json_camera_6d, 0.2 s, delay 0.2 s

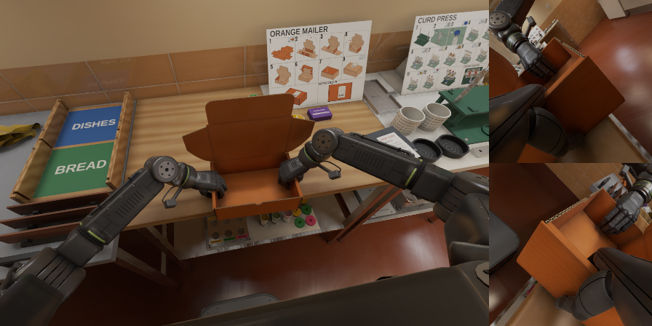R 143 73 698, 9 57 82, -98 22 -4, 3, tips 14 26 104, 17 42 105, 3 42 104, -10 42 103, -24 40 92. L -86 102 680, 14 54 83, -98 19 4, 6, tips 13 -28 104, 18 -46 104, 3 -47 104, -10 -48 102, -24 -47 92. Base. Head -10 54. Camera 625, 0 -59 -81
{"right": {"position": [0.143, 0.073, 0.698], "rotation": [0.200, 0.793, -0.576, -0.975, 0.218, -0.039], "gripper": 0.003, "thumb": [0.014, 0.026, 0.104], "index": [0.017, 0.042, 0.105], "middle": [0.003, 0.042, 0.104], "ring": [-0.010, 0.042, 0.103], "little": [-0.024, 0.040, 0.092]}, "left": {"position": [-0.086, 0.102, 0.680], "rotation": [0.136, 0.819, -0.557, -0.981, 0.189, 0.040], "gripper": 0.006, "thumb": [0.013, -0.028, 0.104], "index": [0.018, -0.046, 0.104], "middle": [0.003, -0.047, 0.104], "ring": [-0.010, -0.048, 0.102], "little": [-0.024, -0.047, 0.092]}, "base": [0.000, 0.000, 0.000], "head": [-0.174, 0.943]}

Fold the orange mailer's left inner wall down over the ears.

{"right": {"position": [0.148, 0.071, 0.695], "rotation": [0.155, 0.794, -0.588, -0.988, 0.114, -0.106], "gripper": 0.000, "thumb": [0.013, 0.049, 0.095], "index": [0.015, 0.024, 0.095], "middle": [0.004, 0.037, 0.102], "ring": [-0.010, 0.038, 0.101], "little": [-0.023, 0.038, 0.091]}, "left": {"position": [-0.089, 0.101, 0.677], "rotation": [0.135, 0.806, -0.577, -0.986, 0.167, 0.003], "gripper": 0.000, "thumb": [0.015, -0.050, 0.096], "index": [0.017, -0.040, 0.102], "middle": [0.003, -0.045, 0.103], "ring": [-0.010, -0.045, 0.101], "little": [-0.023, -0.046, 0.092]}, "base": [0.000, 0.000, 0.000], "head": [-0.174, 0.942]}
